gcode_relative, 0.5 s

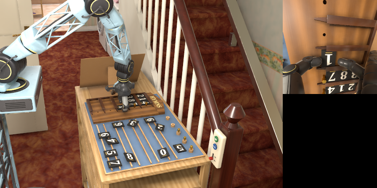R 601 195 34, -2 16 -99, -11 98 16, 44, tips 0 -35 158, 30 121 160, 0 32 161, -30 120 161. Camera 387 -1372 936, 18 87 -46, 98 -19 3

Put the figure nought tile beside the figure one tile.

G91 G1 X9.7 Y-27.4 Z23.4 A-0.1 B-0.7 C0.0 S56.0
M100 (thumb) 0.0 -5.2 6.0
M100 (middle) 0.0 6.9 6.1
M100 (ring) 0.0 -0.5 1.2
